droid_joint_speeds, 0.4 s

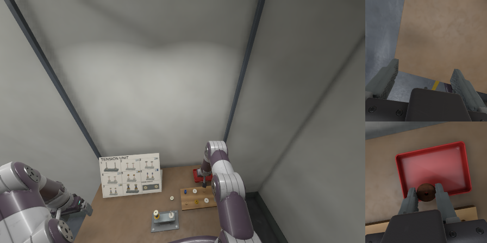R joints 12 72 5 91 1 -10 -5, 539 -293 75, 37 -8 -92, -14 -99 3, 33. L joints 37 39 11 103 0 27 -37, 380 429 238, 0 0 -100, 0 -100 0, 94. Torso joints 885. Base. Camera 29 -19 960, 81 -19 -56, -23 -97 0

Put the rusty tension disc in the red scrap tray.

[-0.02, 0.33, 0.00, -0.33, 0.00, -0.02, 0.00, 0.71, 0.00, 0.00, 0.00, 0.00, 0.00, 0.00, 0.00, 0.00, 0.000, 0.000, 0.000, 0.000]
